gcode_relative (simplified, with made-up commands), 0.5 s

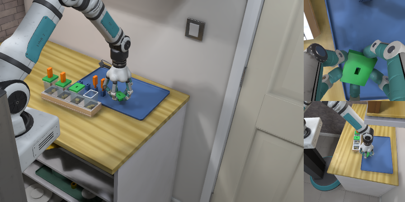R 601 -105 63, 0 0 -100, 39 -92 0, 48, tips 0 -28 145, 35 -12 146, 19 26 146, -20 29 146, -24 -10 145. Base. Camera -540 -639 894, 79 26 -56, 36 -93 8

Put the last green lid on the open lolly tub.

G91 G1 X-23.2 Y23.0 Z34.1 A0.2 B0.1 C-19.3 S33.3
M100 (index) -0.1 1.1 -0.9
M100 (little) -0.7 1.2 0.0
